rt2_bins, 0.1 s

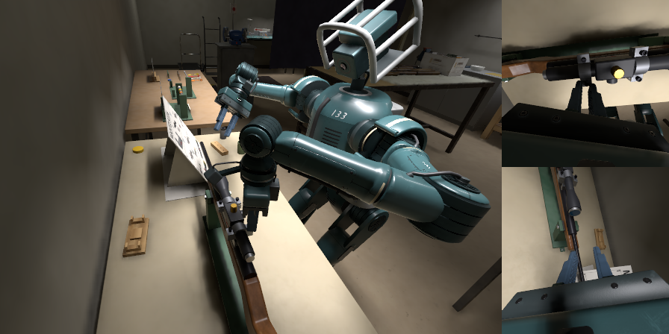R 448 -64 297, 51 51 -69, 81 -2 59, 30. L 468 278 235, 1 0 -100, -34 -94 0, 12. Base. Camera 622 625 629, -31 -77 -55, -94 33 7

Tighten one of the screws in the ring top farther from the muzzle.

0 128 128 128 128 128 128 185 128 127 128 127 129 169 205 128 128 128
